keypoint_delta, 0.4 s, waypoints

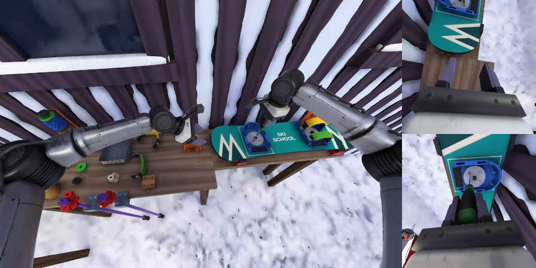R 274 434 376, 0 100 0, -24 0 97, 29. L -5 452 306, 70 71 8, 11 0 -99, 50. Base. Head -6 55. Camera 659, 0 82 57, 100 0 0

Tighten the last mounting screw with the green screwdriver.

R502500501507500540492500460 L500499500 B500500500
